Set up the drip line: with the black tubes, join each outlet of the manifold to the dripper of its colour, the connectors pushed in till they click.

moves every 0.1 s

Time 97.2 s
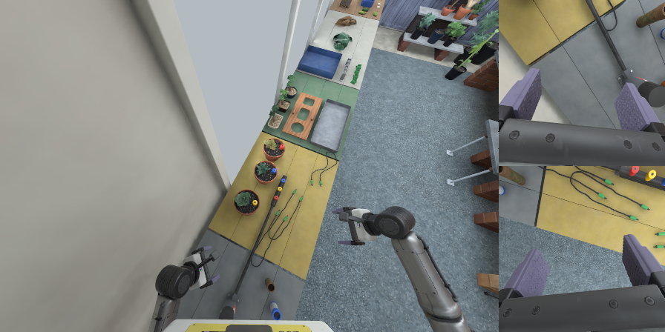C565 R583664271459591500497499600094e625631193 L464685237538591518540501408094e437638148 E501565

B568465568
B566463568
B563460567
B560458565
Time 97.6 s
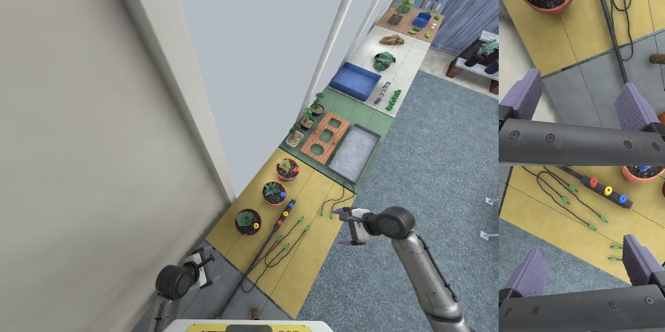C565 R583665270459591500497499600094e626632192 L464685237538591518540501408094e437638147 E501565

B555457563
B551457561
B545458557
B540459554
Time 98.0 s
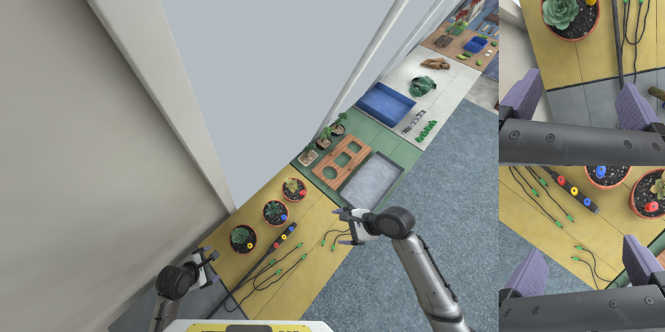C565 R584666269459591500498499600094e626633191 L465687236538591518540501408094e437640147 E501565

B535461550
B531463545
B525467540
B520472535
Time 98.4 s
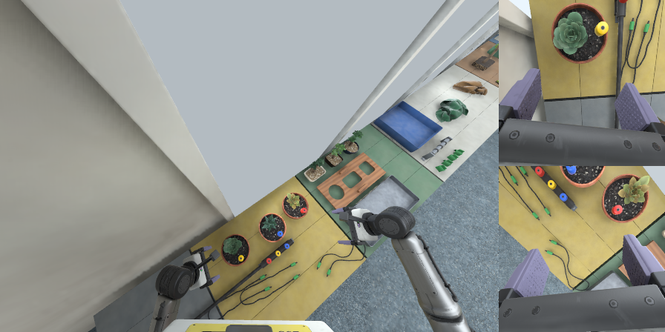C565 R586667266459591500498499600094e628634188 L467688232538591518540501408094e439641143 E501565

B517476530
B513480523
B509485517
B505491511
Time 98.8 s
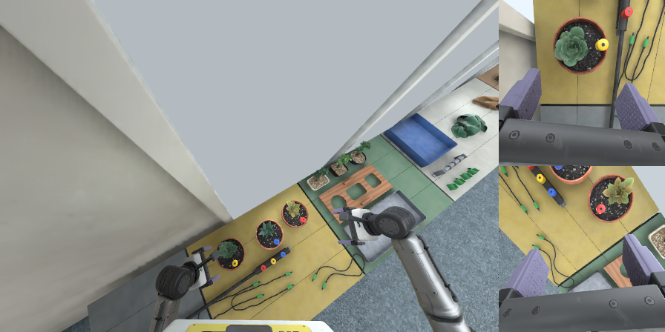C564 R585665266459591500499499600094e626633188 L465686234538591517539501408094e436639145 E501565

B502496505
hold
hold
hold
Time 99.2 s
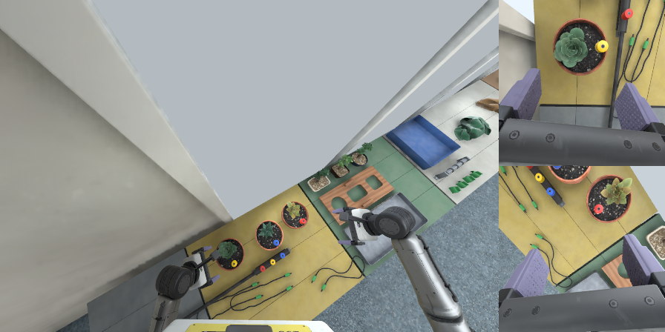C565 R584666263459591501500499600094e624634184 L464687233538591517538501407094e435640144 E501565

hold
hold
E499507
E498515
E497518
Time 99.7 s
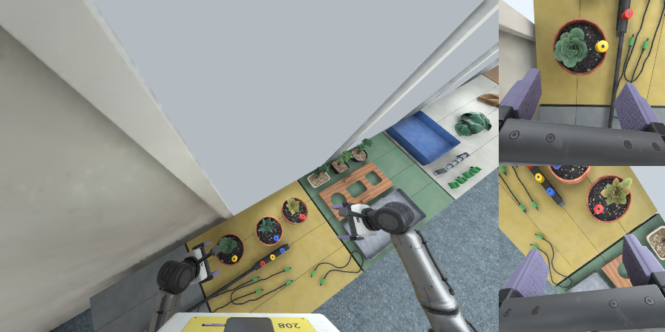C566 R583664266459591501499499600094e624631188 L464685235538591517538501408094e435638146 E500567

hold
hold
hold
hold
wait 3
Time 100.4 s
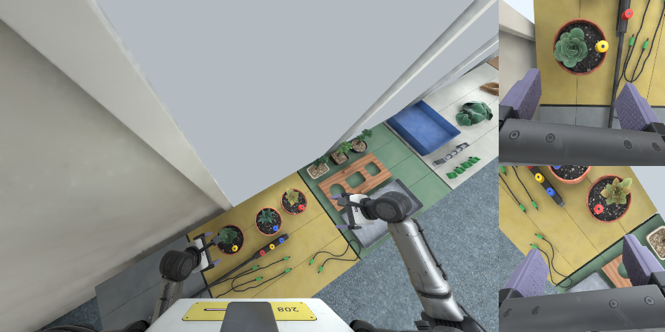C569 R588664271459591501499499600094e629631192 L468685239538591517539501408094e440638150 E500569

R503508487499496502460
R506517473498492505460
R508525460496489507460
R509530456496487508460
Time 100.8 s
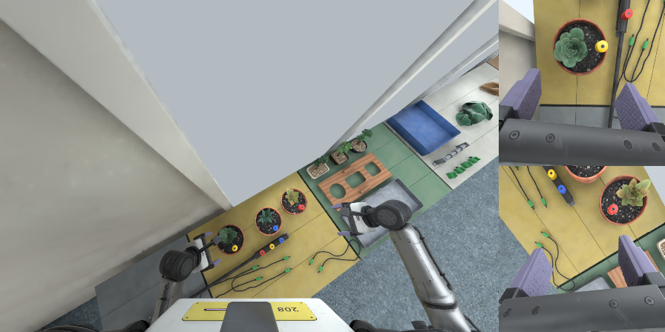C569 R590670261454589494489501599080e629628185 L468685239538591517539501408094e440638150 E500569

R510534453496485508464
R510535454496485508500
R510536456496485508500
R510538457496485508500
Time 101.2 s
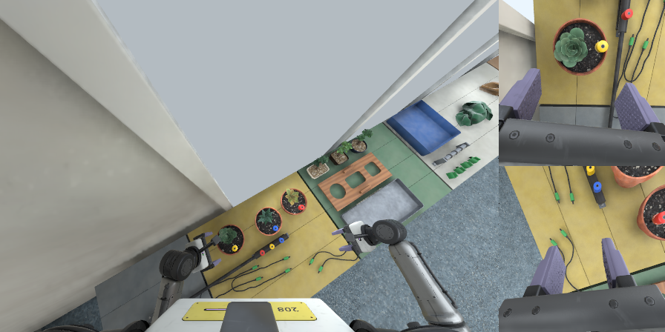C569 R594684243447582479468504595044e629623175 L468685239538591517539501408094e440638150 E500569

R509540458496485508500
R509542460496485508500
R508544463495485508500
R508546466495485508500
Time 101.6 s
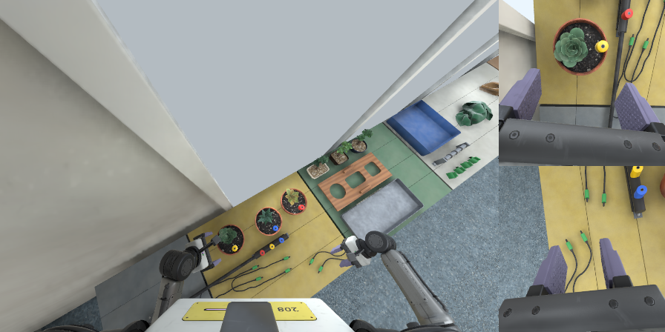C569 R597702226444573462448505586044e628624174 L468685239538591517539501408094e440638150 E500569

R507548471496486508500
R506549474496486508500
R505549480497486507500
R504546486497487506500
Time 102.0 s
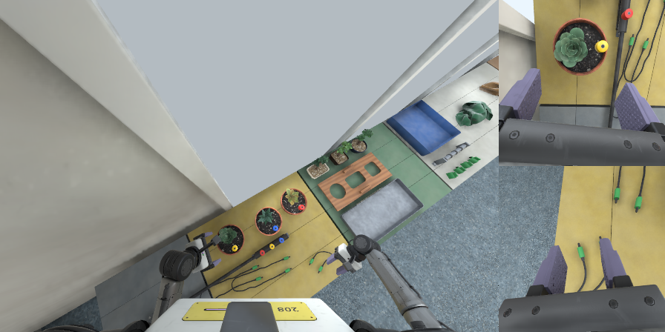C569 R600722215444564447432502573044e622634183 L468685239538591517539501408094e440638150 E500569

R503538491497489505500
R502528496498492504500
R501515499
R501505500500498500500
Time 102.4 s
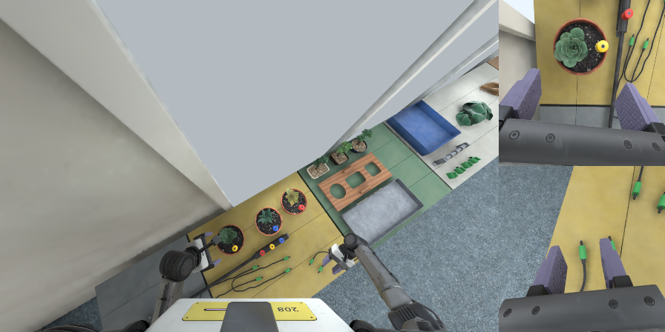C569 R601734212447558438424500565044e616641193 L468685239538591517539501408094e440638150 E500569

hold
R500500500
hold
hold
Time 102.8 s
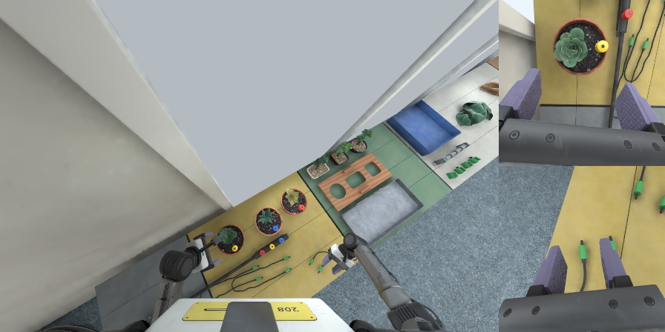C569 R601734212448559438423500564044e616641193 L468685239538591517539501408094e440638150 E500569

R498514493500500500481
R495529487
R491536484
R492534487
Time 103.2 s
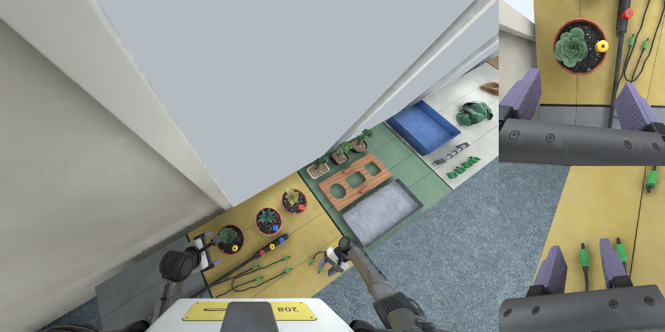C569 R598745207448558438423500564039e610646197 L468685239538591517539501408094e440638150 E500569

R496525492
R498514497
R500505500
hold
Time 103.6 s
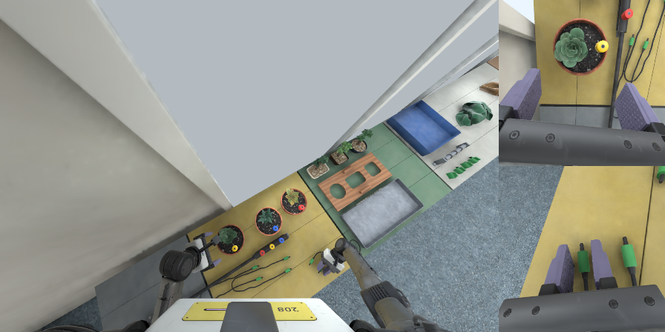C569 R598751206448559438423500564025e605650203 L468685239538591517539501408094e440638150 E500569

hold
R500500500500500499475
hold
R501500500500500500500
hold
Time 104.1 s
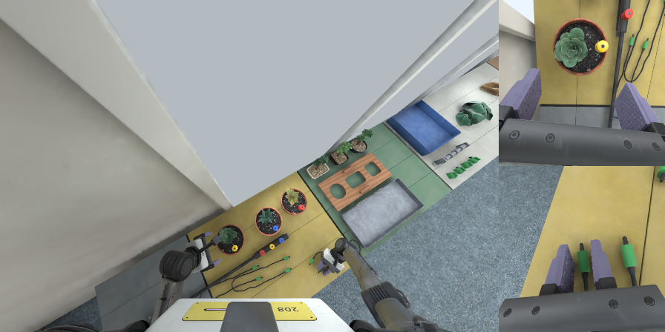C569 R598751206448559438423500564019e605650203 L468685239538591517539501408094e440638150 E500569

hold
hold
R500499500
R500492501504499498500
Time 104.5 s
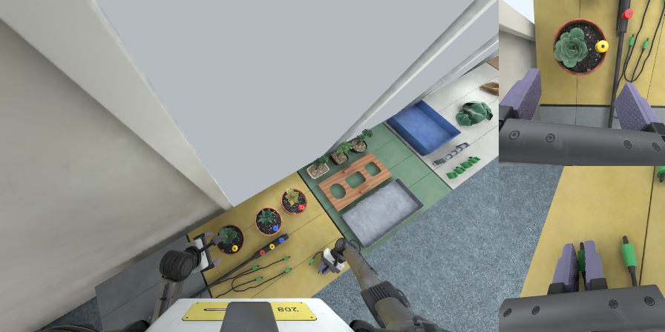C569 R598751206448559438423500564012e605650203 L468685239538591517539501408094e440638150 E500569

R500482501509497496500
R499472501514495495500
R496467504517494495500
R492465507518493494500
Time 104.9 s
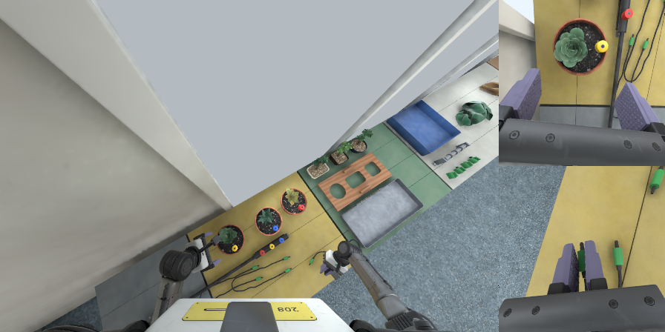C569 R597741207457573447419495558012e615640185 L468685239538591517539501408094e440638150 E500569

R489466508518494494500
R485467510518494494500
R483469511518494494500e508478473
R480472513518494494500
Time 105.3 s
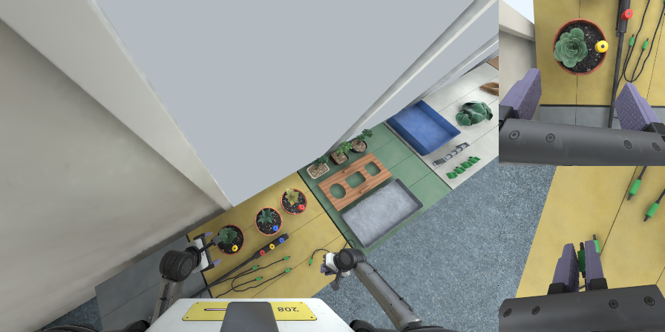C569 R592727211469588464413489549012e622629172 L468685239538591517539501408094e440638150 E500569

R477475515518494494500
R474478517518493494500
R472481518518493494500
R470484519518494494500
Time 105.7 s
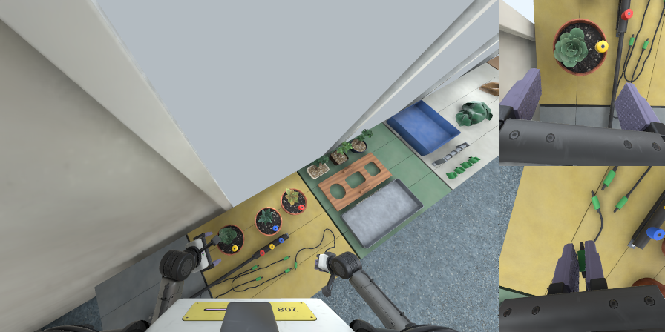C568 R577717215479597485408486536012e615626161 L464685236538591517539501408094e435638147 E500569

R469488519518494494500
R468492520518494493500
R467495520518493493500
R467499521518493493500
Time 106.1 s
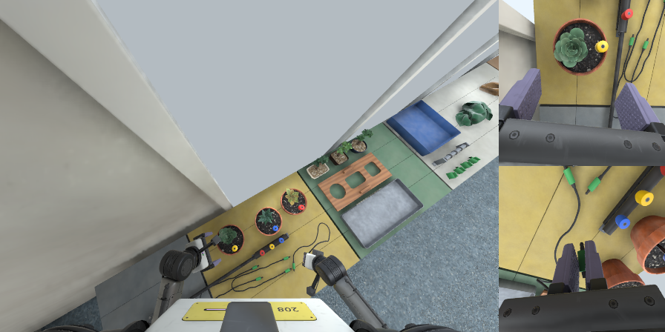C569 R568714226489599509404487525012e609630159 L468685239538591517539501408094e440638150 E500569

R467503521518493493500
R468509520518494494500
R470514519518494494500
R474519517518494493500
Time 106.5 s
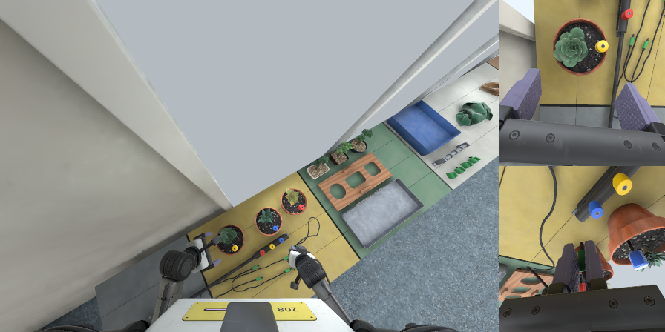C569 R555717234496594533401491513012e593636156 L468685239538591517539501408094e440638150 E500569

R477524516518494493500
R484529512518493493500
R490531508517494494500
R495525503511496496500
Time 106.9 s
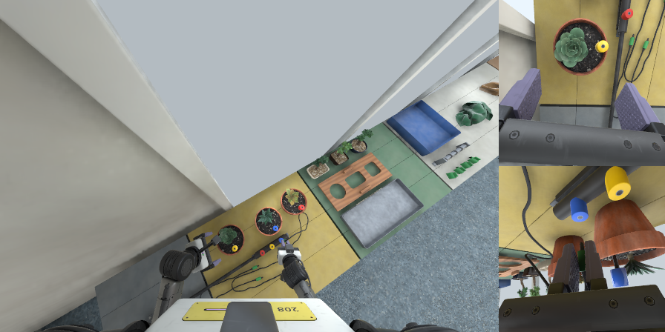C569 R548728240500583556400499502012e576641155 L468685239538591517539501408094e440638150 E500569

R497516500
R501507500
hold
hold
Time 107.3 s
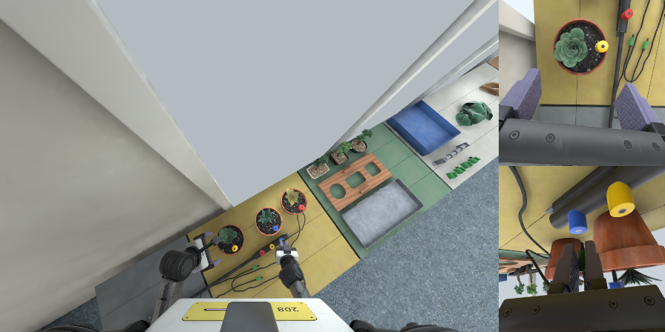C569 R547732240501581559400500501012e571642156 L468685239538591517539501408094e440638150 E500569

hold
R502504499
R502508498
R501510499
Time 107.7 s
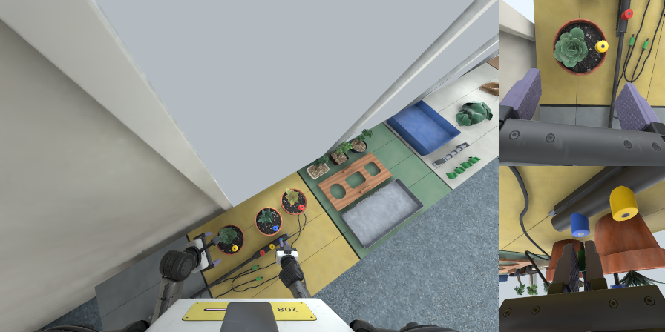C569 R548734240501581559400500501012e571642156 L468685239538591517539501408094e440638150 E500569

R500509500
R500508500
R500506499
hold
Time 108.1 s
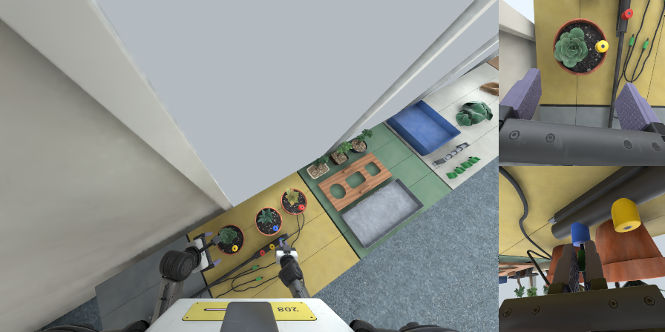C569 R548737240500581559400500501012e569643157 L468685239538591517539501408094e440638150 E500569

hold
hold
R501504499499500500500
R501507498
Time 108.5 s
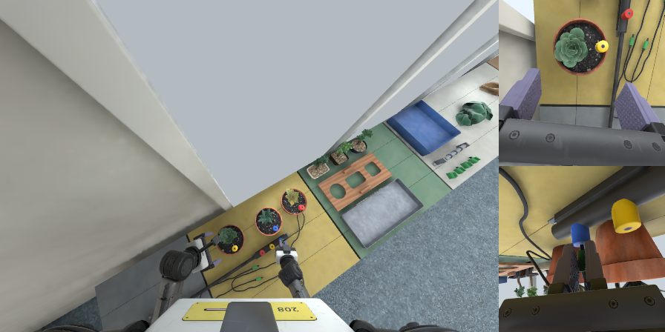C569 R548738240500581559400500501012e568643157 L468685239538591517539501408094e440638150 E500569

R501509498498500500500
R501509497
R501511497497500499500
R501513496
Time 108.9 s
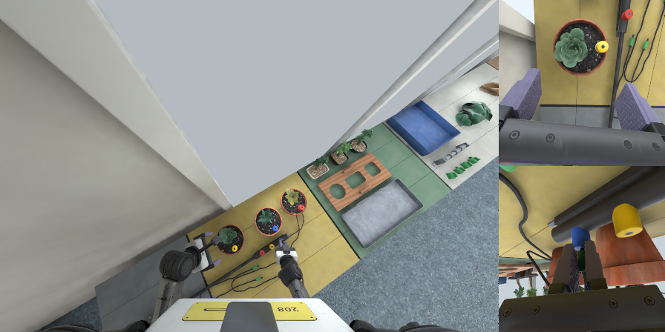C568 R543739236500581559400500500012e563644155 L464685236538591517539501408094e435638147 E500569

R501514496496500499500
R501514495e506505508
Re508506509
R501513496
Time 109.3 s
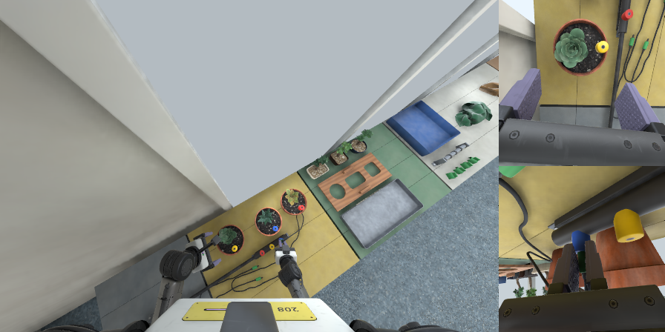C568 R543740236500580560400500500012e562644155 L464685236538591517539501408094e435638147 E500569

R501508497496501500500
R501504498497501500500
R501501499498500500500
R501498500499500500500
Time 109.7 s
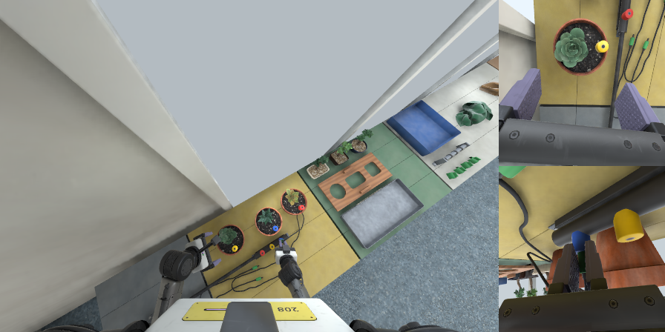C569 R548740239500581559400500501012e568644159 L468685239538591517539501408094e440638150 E500569

R501497500
hold
hold
R501497500501500499532
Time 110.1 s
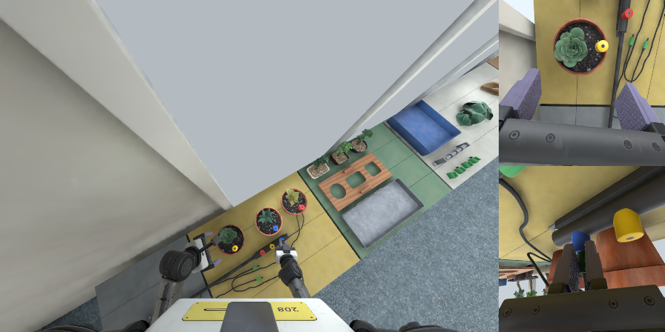C569 R548740240500581558400500501012e570644159 L468684239538591517539501408094e440638150 E500569

hold
hold
hold
hold
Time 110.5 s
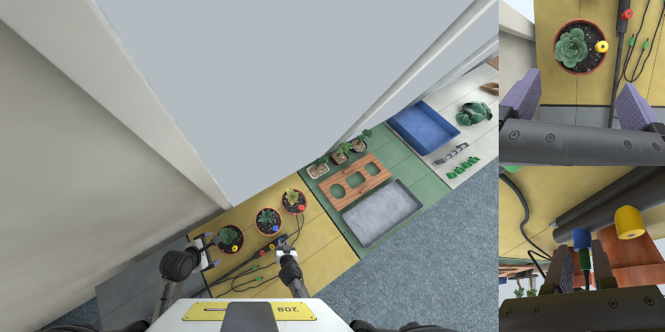C568 R543739236501581559400501500030e564644155 L464685236538591517539501408094e435638147 E500569

hold
hold
hold
hold
R500494496
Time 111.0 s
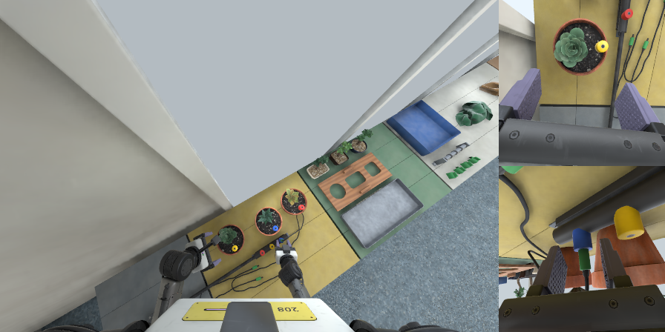C569 R548739240501581559400501501044e569644158 L468685239538591517539501408094e440638150 E500569

R500487492
R500480486
R500476484499500501500
R500479486493501501500
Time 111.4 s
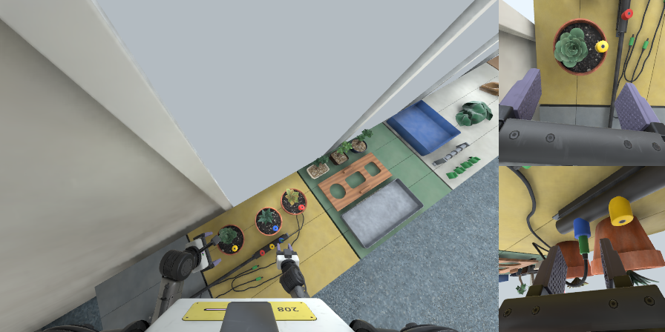C569 R548732235500581558400500501044e572639152 L468685239538591517539501408094e440638150 E500569

R502485489485502501500
R501489492481502502500
R501489490480501502500
R502490488480501502500
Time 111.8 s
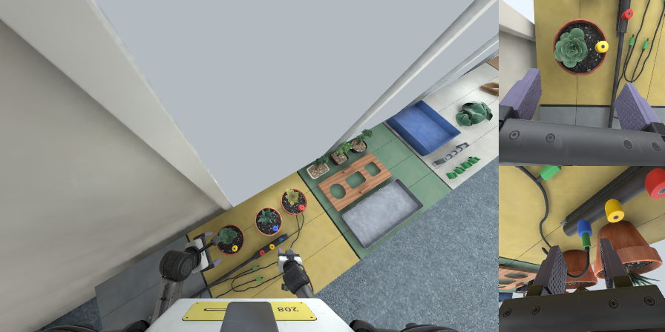C568 R544726227500593537400498503044e580639151 L464685236538591517539501408094e435638147 E500569

R503490488480501502500
R504490489480502502500
R505490488479502502500
R506491488480502502500
